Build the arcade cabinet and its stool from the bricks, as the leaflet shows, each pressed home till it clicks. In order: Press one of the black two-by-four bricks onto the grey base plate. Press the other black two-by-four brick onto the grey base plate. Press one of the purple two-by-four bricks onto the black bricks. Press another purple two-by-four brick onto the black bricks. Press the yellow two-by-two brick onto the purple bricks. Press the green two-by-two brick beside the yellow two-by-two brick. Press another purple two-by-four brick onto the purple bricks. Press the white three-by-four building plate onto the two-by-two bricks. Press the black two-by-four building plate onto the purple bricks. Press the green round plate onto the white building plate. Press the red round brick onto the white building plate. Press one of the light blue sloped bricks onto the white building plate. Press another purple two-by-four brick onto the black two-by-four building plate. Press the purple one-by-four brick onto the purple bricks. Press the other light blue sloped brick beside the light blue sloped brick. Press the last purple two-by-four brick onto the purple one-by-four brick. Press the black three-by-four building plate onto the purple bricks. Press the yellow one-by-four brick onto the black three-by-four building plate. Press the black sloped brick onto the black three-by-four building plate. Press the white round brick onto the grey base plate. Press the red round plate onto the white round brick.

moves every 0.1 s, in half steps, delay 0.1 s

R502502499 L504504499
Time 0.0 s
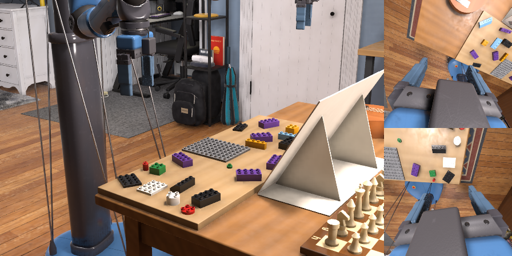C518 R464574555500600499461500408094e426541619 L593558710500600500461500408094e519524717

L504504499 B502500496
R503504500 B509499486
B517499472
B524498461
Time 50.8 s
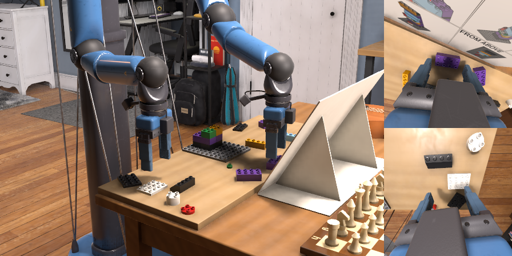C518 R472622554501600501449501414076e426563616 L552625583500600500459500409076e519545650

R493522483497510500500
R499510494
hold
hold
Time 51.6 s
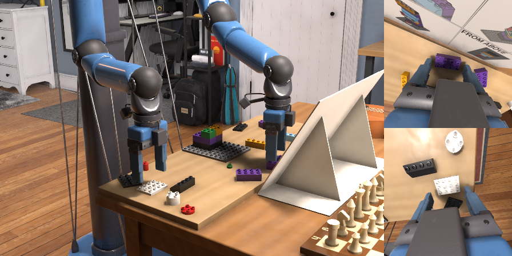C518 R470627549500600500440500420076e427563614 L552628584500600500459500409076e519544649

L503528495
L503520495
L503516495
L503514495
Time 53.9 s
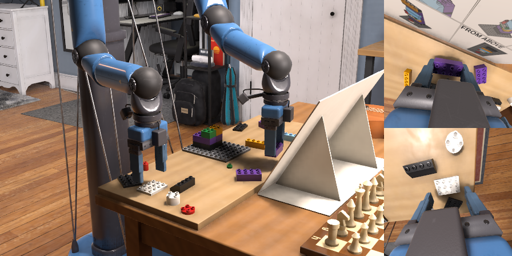C518 R470627549500600500441500420076e427563614 L550622585500600499456499410063e516548654

L417468566502518501500
L409482573502516501500
L408490575502514501500
L408496575502512501500
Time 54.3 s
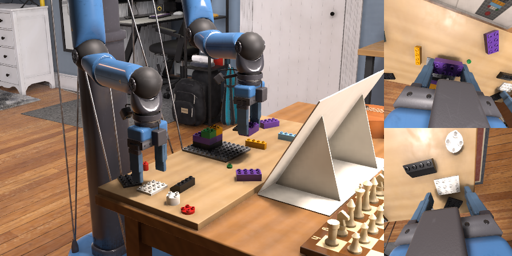C518 R470627549500600500441500420076e427563614 L533613599501600499446500416063e504559672

L408500575502510501500
L413504571502508501500
L424510564502506501500
L442518547500504503500
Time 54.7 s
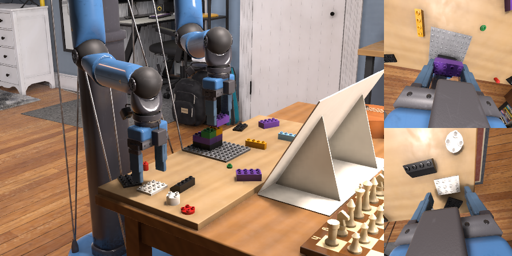C518 R470627549500600500441500420076e427563614 L513612615501600499439500420063e495563691

L464522531500502503500
L484516513
L496508502
hold
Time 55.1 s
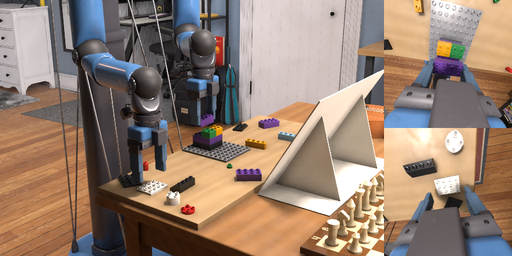C518 R470627549500600500441500420076e427563614 L504615623500600500438500422063e493563700

hold
hold
hold
L500502500
hold
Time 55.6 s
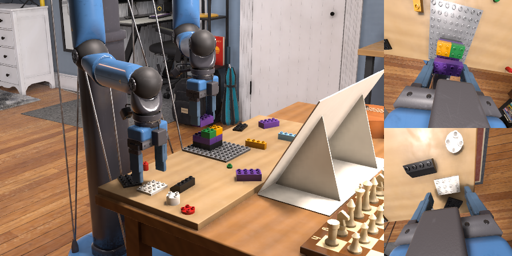C518 R470627549500600500441500420076e427563614 L504615623500600500438500422063e493563700

hold
L501502498
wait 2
L503514500
L503526500
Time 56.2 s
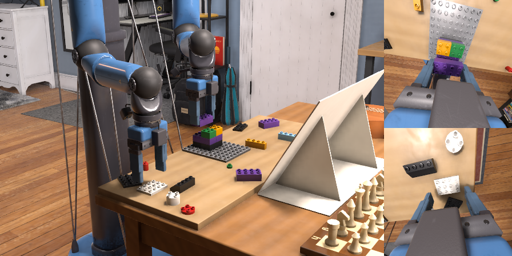C518 R470627549500600500441500420076e427563614 L503616623500600500438500422063e493563701

L504528498
L502522497
L502516497
L504512498
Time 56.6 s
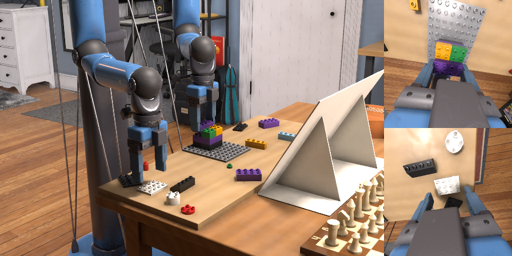C518 R470627549500600500441500420076e427563614 L504620623500600500438500422063e493563700

L504512498
L502510497
hold
hold
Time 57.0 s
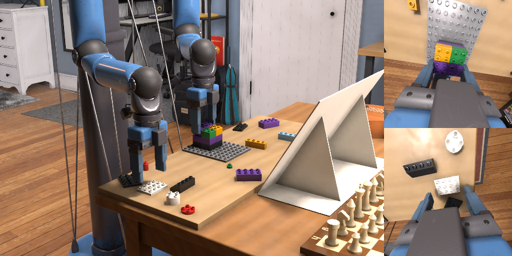C518 R470627549500600500441500420076e427563614 L504622623500600500438500422063e493563700

L501512498
L501520498
L501524498
L501526498500500500500
L501522498
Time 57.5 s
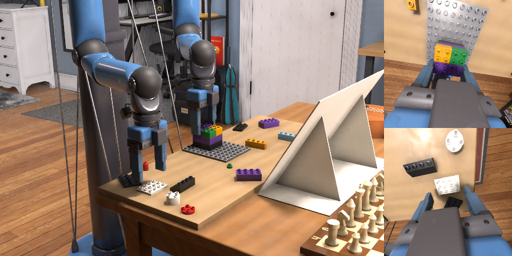C518 R469626550500600500441500420076e427563614 L504623623500600500438500422063e493563700

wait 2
R503516495 L501514498
R502530494 L501506498
R501532496 L501504498
R501528498
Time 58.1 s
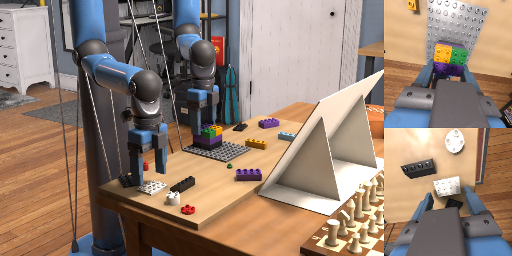C518 R470629549500600500441500420076e427563614 L504623623500600500438500422063e493563700

R503524500
R503518500
R501514498
R501510498
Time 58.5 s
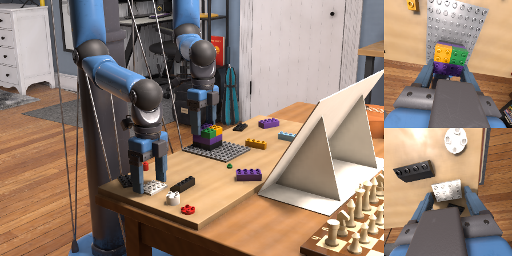C518 R470634549500600500441500420076e428563613 L504623623500600500438500422063e493563700

hold
hold
R501504498500500500460 L501504498500500500510
R501504498500500500460
R501504498502500501460
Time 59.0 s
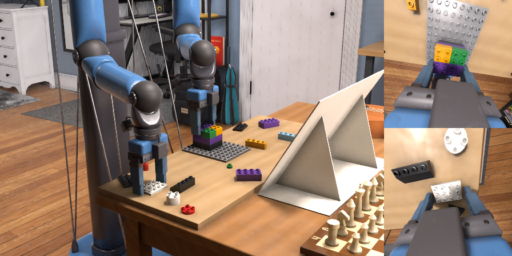C518 R470635549500600500441500420076e428563613 L504623623500600500438500422063e493563700

hold
hold
R503504500500500500460
R501504498500500500490
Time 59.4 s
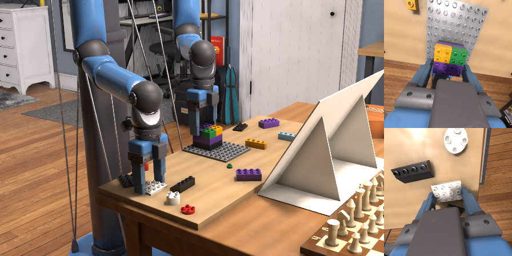C518 R470635549500600500441500420063e428563613 L504623623500600500438500422073e493563700

R501504498500500500490
R501504498500500500490
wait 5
R503470502 L501482498
R509436509 L503462500502500501500
R521430532500502500500 L509454511502498501500
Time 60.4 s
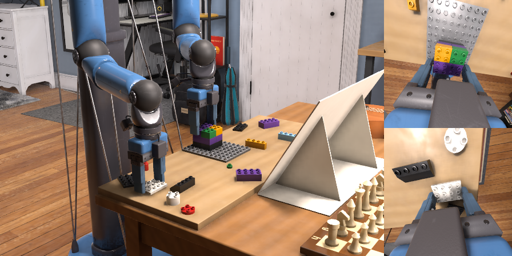C518 R470632549500600500441500420063e427563614 L504621622500600499438500422073e493563700

R536440557 L519460525500496500503
R550454582 L541482553500492500500
R560468599500502500500 L561504580500488500500
R564480604 L569520593500486500500
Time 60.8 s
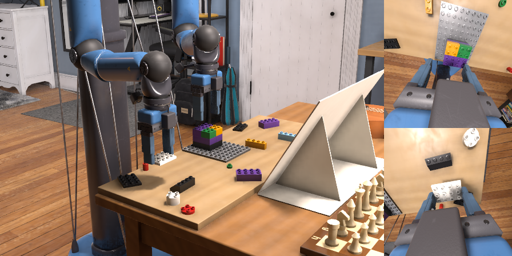C518 R477618561500600500440500420063e424563618 L508613629500600500441500419073e492563705

R564486604503502500500 L568526594500484500500
R565492602 L568530592501484498500
R566496605 L569534590503486500500
R566500605503502500500 L563536584503486500500
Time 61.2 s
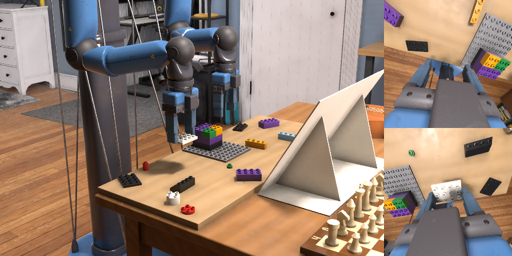C518 R490614584500600499439499421063e421563617 L523617650499600499450499413076e483561716

R567502603 L555536575501488498500
R562506600 L539538552502492497500
R556510591 L524538529
R545516568 L512524511501498498500
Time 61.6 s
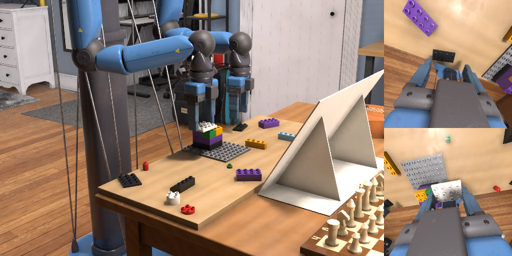C518 R504613606499600499438499422063e427563614 L534624665499600499458499409076e475560714

R529520545
R514514522 L501504498
hold
R503504500
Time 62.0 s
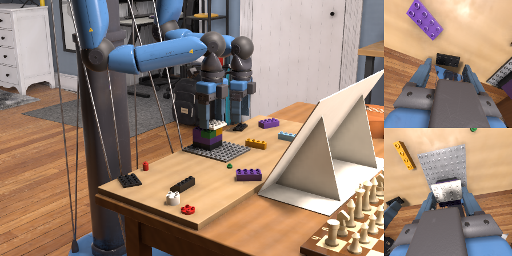C518 R510616617500600500438500422063e433563614 L536627667500600500459500409076e474560714

hold
hold
R503508500
R503512500
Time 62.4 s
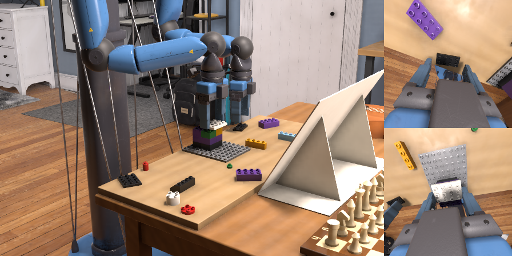C518 R511616617500600500438500422063e433563614 L535627667500600500459500409076e474560714

R502514501
R500512500
R501510498
hold
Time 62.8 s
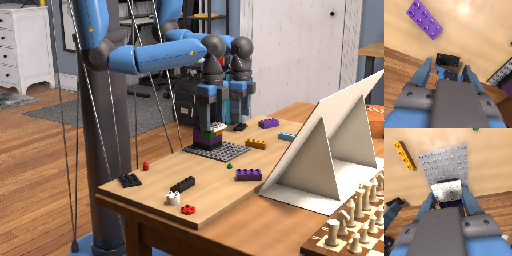C518 R511618618500600500438501422063e433563614 L535627667500600500459500409076e474560714

hold
hold
R500508497
hold
hold
R498508496
hold
R498506496
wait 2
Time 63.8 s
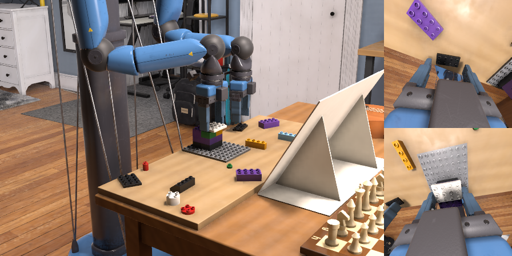C518 R510618618500600501438501422063e432563614 L536627667500600500459500409076e474560714

R500512497
R500518497
R500522497
R500526497
R498528496
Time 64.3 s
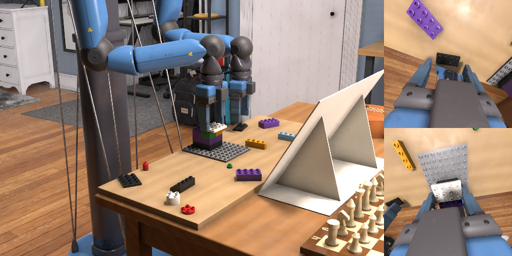C518 R510618618501600500438501422063e432563614 L535627667500600500459500409076e474560714

R498524496
hold
hold
R498516496 L504516498
R498508496 L504528498
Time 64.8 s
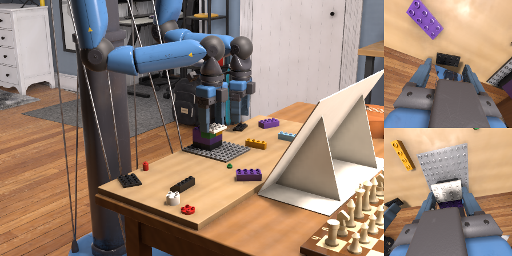C518 R510619618501600501438501422063e432563614 L535627667500600500459500409076e474560714

R500506497 L504532498
L501528498
L501522498
L501518498
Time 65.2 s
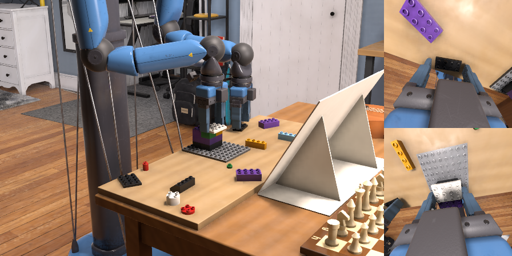C518 R510619618500600501438501422063e432563614 L536632667500600500459500409076e475560713

L502512497
L501508498
L501506498
hold
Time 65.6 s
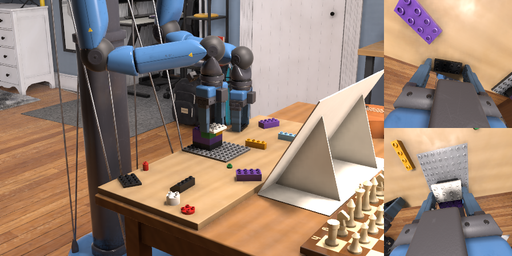C518 R510619618500600501438501422063e432563614 L536635667500600500459500409076e475560713

hold
R500506497500500503510 L501502498500498500460
L501504498500498500460
L501504498500500500460
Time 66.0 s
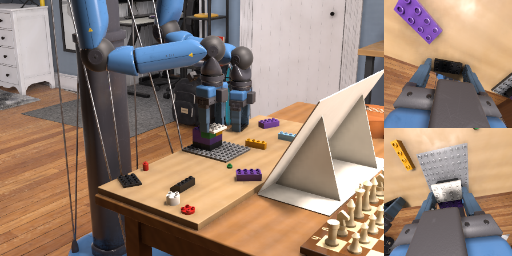C518 R510619617500600501438501422063e432563614 L535635667500600500460500408076e475560713

hold
L501502498500500500460
L501504498500500500490
L503504500500500500490
L503504500500500500490
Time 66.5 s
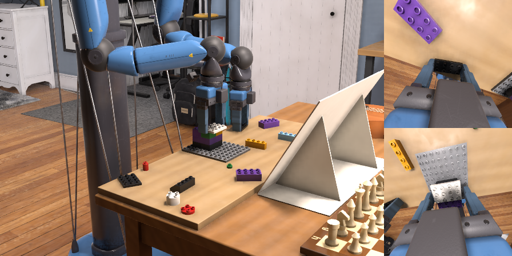C518 R510619617499600501438500422073e432563614 L535635667500600500460500409063e475560713

hold
hold
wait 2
R501490498498500499500 L500466497502502501500
R502476494498502499500 L495430489
